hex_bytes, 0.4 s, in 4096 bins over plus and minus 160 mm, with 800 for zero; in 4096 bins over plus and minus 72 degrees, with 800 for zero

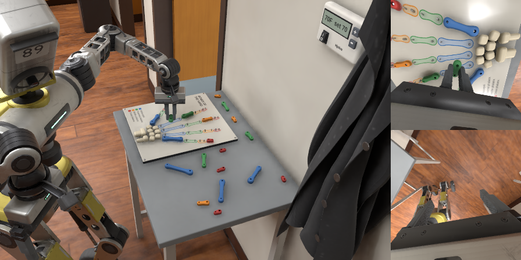R -281 615 442, 0 100 0, -24 0 -97, 110. L -82 850 1132, 0 100 -1, -100 0 -2, 14. Base. Camera 910, 1 63 78, 100 -1 0

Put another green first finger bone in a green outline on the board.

80080080080080080000047F9F78517FB7F7A19FFB800800800
